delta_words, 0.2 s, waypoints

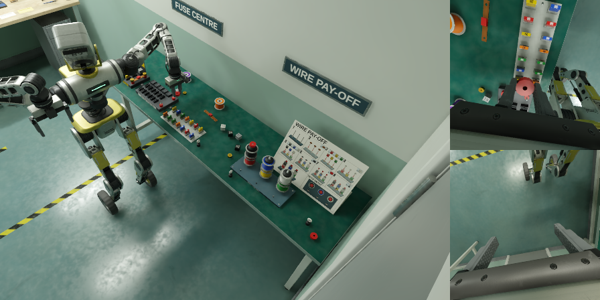R -644 879 839, 0 100 0, 71 0 71, 110. L -231 1111 1356, 1 100 1, -74 1 -67, 32. Base. Camera 1315, 3 77 64, 100 -4 0

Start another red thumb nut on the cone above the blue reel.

R right 0 L up 10 near 13 ccw 3 close 10
